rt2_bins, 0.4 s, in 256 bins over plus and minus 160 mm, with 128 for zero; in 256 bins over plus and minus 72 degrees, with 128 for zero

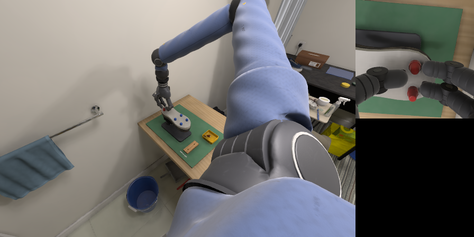R 691 -619 175, 0 0 -100, 99 -11 0, 16, tips 0 -20 158, 15 18 160, -15 18 160. Base. Head -50 44. Camera 109 -72 847, 46 -55 -70, -76 -65 0

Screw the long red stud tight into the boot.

0 132 130 128 128 128 205 228 128 128 128 128 128 128 128 128 128 128 128 128 128 128
